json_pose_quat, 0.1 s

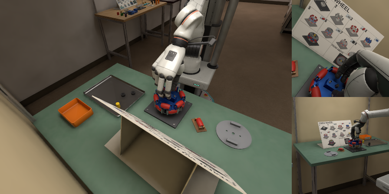R 622 63 119, -1 -1 -100, 99 -13 -1, 33, tips 21 39 176, 33 94 178, 9 93 178, -14 57 94, -30 55 85. Camera 1068 231 555, -59 -40 -71, -52 85 -5
{"arm": {"position": [0.622, 0.063, 0.119], "rotation": [0.001, -0.751, -0.660, 0.005], "gripper": 0.033, "thumb": [0.021, 0.039, 0.176], "index": [0.033, 0.094, 0.178], "middle": [0.009, 0.093, 0.178], "ring": [-0.014, 0.057, 0.094], "little": [-0.030, 0.055, 0.085]}}

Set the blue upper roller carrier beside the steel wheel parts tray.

{"arm": {"position": [0.622, 0.062, 0.103], "rotation": [0.001, -0.752, -0.660, 0.004], "thumb": [0.021, 0.040, 0.177], "little": [-0.030, 0.056, 0.085]}}
